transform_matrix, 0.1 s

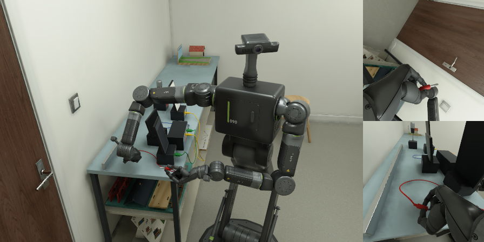R 218 -606 53, -4 -50 -87, -99 11 -2, 1, tips 18 35 106, 19 57 108, 7 46 63, -10 43 56, -22 42 51. L 336 -249 199, 14 -90 42, -43 33 84, 0, tips 13 -37 124, 16 -58 126, 7 -45 63, -10 -43 56, -22 -42 50. Base. Camera 1290 435 1078, -75 -47 -47, -51 86 -5
right matrix: -0.105 -0.994 -0.035 0.218 -0.862 0.109 -0.495 -0.606 0.496 -0.022 -0.868 0.053; gripper: 0.001; thumb: 0.018 0.035 0.106; index: 0.019 0.057 0.108; middle: 0.007 0.046 0.063; ring: -0.010 0.043 0.056; little: -0.022 0.042 0.051
left matrix: 0.889 -0.435 0.141 0.336 0.302 0.326 -0.896 -0.249 0.343 0.840 0.421 0.199; gripper: 0.000; thumb: 0.013 -0.037 0.124; index: 0.016 -0.058 0.126; middle: 0.007 -0.045 0.063; ring: -0.010 -0.043 0.056; little: -0.022 -0.042 0.050
base: 0.000 0.000 0.000

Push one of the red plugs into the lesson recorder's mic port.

right matrix: -0.132 -0.991 -0.004 0.241 -0.884 0.120 -0.453 -0.594 0.449 -0.056 -0.892 0.074; gripper: 0.000; thumb: 0.019 0.045 0.101; index: 0.021 0.047 0.101; middle: 0.007 0.045 0.063; little: -0.021 0.042 0.051
left matrix: 0.858 -0.493 0.142 0.367 0.290 0.238 -0.927 -0.226 0.423 0.837 0.347 0.201; thumb: 0.019 -0.064 0.112; index: 0.022 -0.028 0.111; ring: -0.011 -0.043 0.056
